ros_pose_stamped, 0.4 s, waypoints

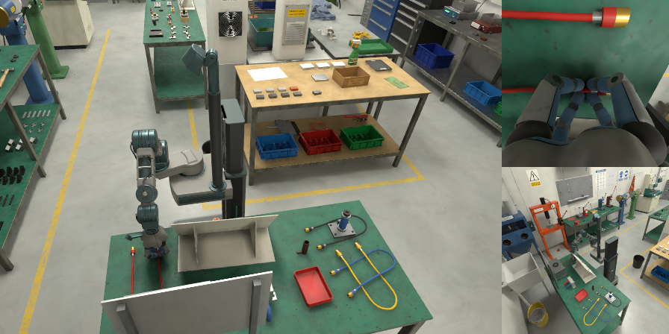R 248 449 16, 0 -2 -100, -67 -74 1, 14, tips 0 -16 156, 17 0 156, 0 17 156, -15 0 156. Base. Camera 79 1365 1271, -19 -73 -66, -98 22 4
pose: {position: {x: 0.2481, y: 0.4488, z: 0.0164}, orientation: {x: 0.933, y: -0.359, z: 0.005, w: 0.007}}
gripper: {position: 0.0145}
thumb: {thumb_x: 0.0000, thumb_y: -0.0160, thumb_z: 0.1558}
index: {index_x: 0.0175, index_y: 0.0000, index_z: 0.1562}
middle: {middle_x: 0.0000, middle_y: 0.0174, middle_z: 0.1562}
ring: {ring_x: -0.0154, ring_y: 0.0000, ring_z: 0.1557}
base: {forward: 0.0000, left: 0.0000, turn_left: 0.000}

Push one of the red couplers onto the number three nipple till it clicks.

pose: {position: {x: 0.2481, y: 0.4488, z: 0.0414}, orientation: {x: 0.933, y: -0.359, z: 0.002, w: 0.003}}
gripper: {position: 0.0000}
thumb: {thumb_x: 0.0000, thumb_y: -0.0110, thumb_z: 0.1538}
index: {index_x: 0.0065, index_y: 0.0000, index_z: 0.1513}
middle: {middle_x: 0.0000, middle_y: 0.0065, middle_z: 0.1513}
ring: {ring_x: -0.0064, ring_y: 0.0000, ring_z: 0.1517}
base: {forward: 0.0001, left: 0.0000, turn_left: 0.000}
